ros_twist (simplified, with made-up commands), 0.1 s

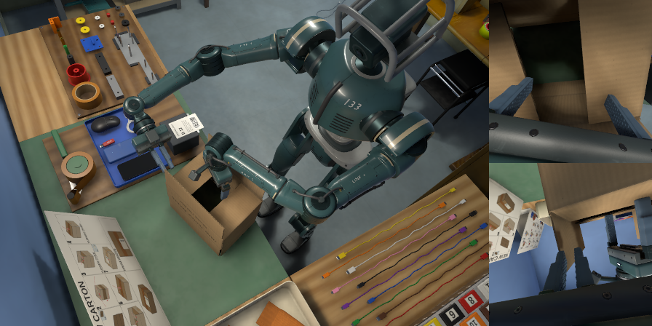R 602 -142 260, -1 95 -32, -100 -2 0, 14. L 483 -49 206, 0 -1 -100, -12 -99 1, 110. Base. Camera 794 374 1268, -35 -35 -87, -82 56 11

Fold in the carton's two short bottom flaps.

right_twist: {linear: {x: -0.001, y: 0.003, z: -0.010}, angular: {x: 0.00, y: 0.00, z: 0.00}}
right_gripper: {position: 0.000}
left_twist: {linear: {x: 0.000, y: 0.000, z: 0.000}, angular: {x: 0.00, y: 0.00, z: 0.00}}
left_gripper: {position: 0.110}
cmd_vel: {linear: {x: 0.000, y: 0.000}, angular: {z: 0.00}}
